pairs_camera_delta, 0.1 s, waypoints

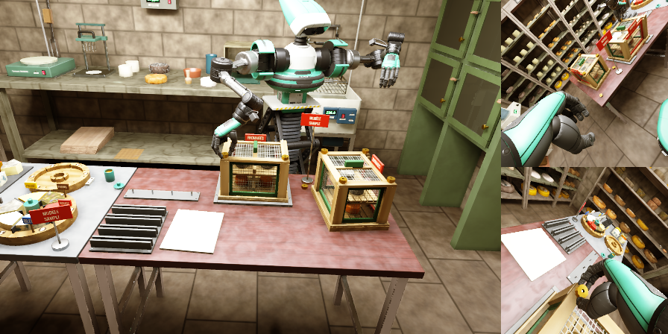R -96 -51 1285, -3 88 47, -97 8 -23, 18, tips 13 30 124, 24 63 125, 5 62 125, -10 43 56, -22 42 51. L 627 -395 1604, -3 88 47, 36 -43 83, 32, tips 15 -24 124, 21 -70 125, 4 -70 125, -13 -71 122, -28 -73 109. Base. Camera 766, 3 -88 -47

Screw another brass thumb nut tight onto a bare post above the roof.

R: position x=+0 y=+1 z=+0 rotation rx=-0.3 ry=+16.0 rz=+8.3 grip=-15 thumb thumb_x=+8 thumb_y=+26 thumb_z=-10 index index_x=-2 index_y=-14 index_z=-5 middle middle_x=+0 middle_y=-10 middle_z=-4 ring ring_x=+0 ring_y=+0 ring_z=+0 little little_x=+1 little_y=-1 little_z=+0 | L: position x=+0 y=+0 z=-1 rotation rx=+0.2 ry=+0.2 rz=+0.0 thumb thumb_x=+0 thumb_y=+1 thumb_z=+0 index index_x=+0 index_y=-1 index_z=+0 middle middle_x=+0 middle_y=+0 middle_z=+0 ring ring_x=+0 ring_y=+0 ring_z=+0 little little_x=+0 little_y=+1 little_z=+0 | base forward=+0 left=+0 turn_left=+0.0
